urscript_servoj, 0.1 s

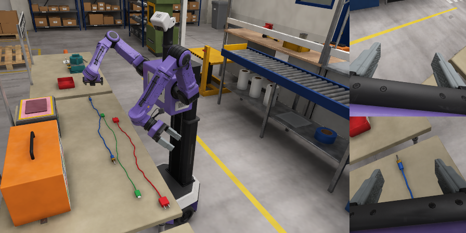R joints 145 43 33 116 -17 -148 42, 392 -374 178, -29 -72 -63, -91 40 -4, 94. L joints 159 13 -8 120 84 104 122, 329 480 179, -49 75 -45, 81 58 9, 94. Torso joints 714. Base. Camera 923 1260 871, -52 -69 -49, -81 58 5
servoj([2.5313, 0.7462, 0.5760, 2.0236, -0.2962, -2.5858, 0.7361]) # right
rq_move(0) # right
servoj([2.7682, 0.2190, -0.1423, 2.0894, 1.4676, 1.8161, 2.1238]) # left
rq_move(0) # left
set_torso([0.714])
set_base([0.000, 0.000, 0.0000])

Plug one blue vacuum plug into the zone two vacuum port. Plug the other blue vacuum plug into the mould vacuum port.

servoj([2.5429, 0.7430, 0.5727, 2.0345, -0.2898, -2.5841, 0.7422]) # right
servoj([2.7840, 0.2237, -0.1488, 2.1064, 1.4626, 1.8084, 2.1372]) # left
set_base([0.019, 0.000, -0.0473])
